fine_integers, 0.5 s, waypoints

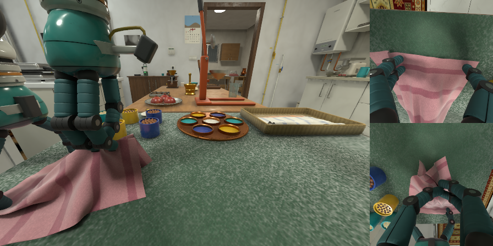R 364 116 88, 1 0 -100, -100 0 -1, 0, tips 0 14 137, 12 21 145, -12 23 145. L 368 262 15, -1 -1 -100, 100 -1 -1, 114, tips 0 70 143, 12 -61 146, -12 -61 146. Base. Head 0 22. Camera 190 0 178, 93 0 -38, 0 -100 0
36439,11565,8755,-22224,22117,-106,0,0,1359,13709,1151,2094,14546,-1152,2261,14522,36769,26201,1484,-22292,-22131,283,11388,0,7005,14270,1151,-6116,14574,-1151,-6069,14619,0,0,0,-16,3848

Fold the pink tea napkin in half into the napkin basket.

36463,11571,8738,-22237,22090,-101,0,0,2650,12622,1152,35,13709,-1152,324,13793,36626,26114,2700,-22317,-22151,232,9604,0,5779,14534,1152,-5534,14677,-1152,-5669,14670,-5,0,1,2,3825
